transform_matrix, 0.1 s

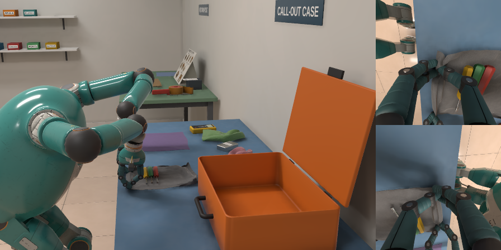R 329 -223 824, -14 20 -97, -99 0 14, 0, tips 0 -3 145, 12 -4 144, -12 4 147. L 332 -62 817, 0 0 -100, 100 1 0, 0, tips 0 7 145, 12 -9 147, -12 -7 147. Base. Camera 346 -1591 1419, 13 95 -27, 99 -14 -1
right matrix: -0.026 -0.990 -0.139 0.329 -0.980 -0.002 0.199 -0.223 -0.197 0.141 -0.970 0.824; gripper: 0.000; thumb: 0.000 -0.003 0.145; index: 0.012 -0.004 0.144; middle: -0.012 0.004 0.147
left matrix: -0.011 1.000 0.003 0.332 1.000 0.011 -0.004 -0.062 -0.004 0.003 -1.000 0.817; gripper: 0.000; thumb: 0.000 0.007 0.145; index: 0.012 -0.009 0.147; middle: -0.012 -0.007 0.147
base: 0.000 0.000 0.000

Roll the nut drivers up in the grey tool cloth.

right matrix: -0.026 -0.990 -0.139 0.329 -0.980 -0.002 0.199 -0.223 -0.198 0.141 -0.970 0.824; thumb: 0.000 0.021 0.130; index: 0.012 -0.017 0.136; middle: -0.012 -0.018 0.135
left matrix: -0.011 1.000 0.004 0.332 1.000 0.011 -0.001 -0.061 -0.001 0.004 -1.000 0.815; gripper: 0.001; thumb: 0.000 0.002 0.145; index: 0.012 -0.004 0.147; middle: -0.012 -0.001 0.147
